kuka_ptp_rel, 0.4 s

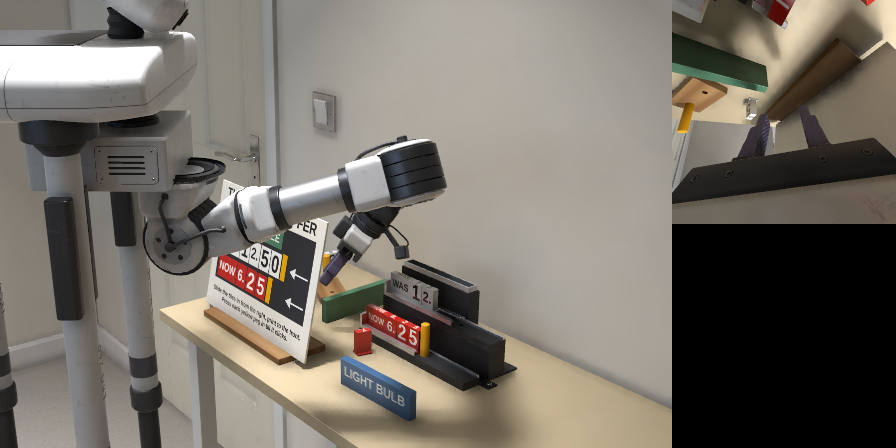R joints 11 109 -105 113 -38 66 89, 447 324 114, -59 7 -80, -13 -99 1, 42. Torso joints 674. Base. Camera 514 -1330 753, -3 95 -31, 100 3 0

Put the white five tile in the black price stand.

PTP_REL {A1 -0.25, A2 1.20, A3 -0.73, A4 5.98, A5 -3.01, A6 -14.91, A7 18.11}
